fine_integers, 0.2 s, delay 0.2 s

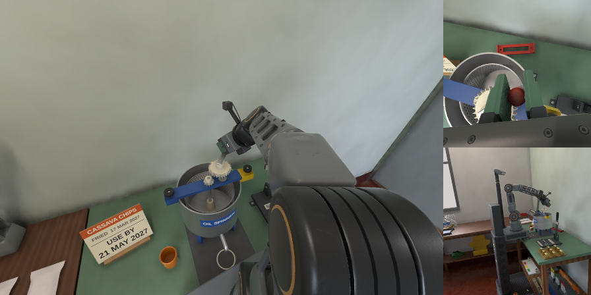R 439 -100 356, 64 20 -74, 30 -96 0, 19. Base. Head -27 40. Camera 15 128 749, 68 -35 -64, -45 -89 0
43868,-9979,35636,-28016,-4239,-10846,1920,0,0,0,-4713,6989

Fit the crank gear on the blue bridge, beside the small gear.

43274,-10882,35336,-28224,-3899,-10843,0,1,0,2,-4708,6990
